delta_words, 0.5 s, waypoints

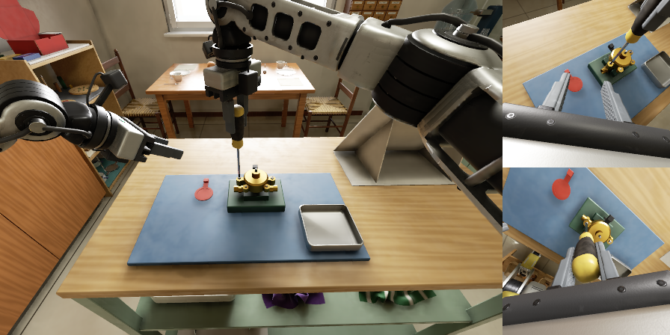R -33 219 407, 0 100 1, 62 0 79, 29. L -177 254 363, 49 67 56, 75 0 -66, 48. Base. Head -6 40. Camera 478, 0 65 76, 100 0 0

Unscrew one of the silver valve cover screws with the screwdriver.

R down 3 ccw 67 close 10 L right 0 B500500500 E500500
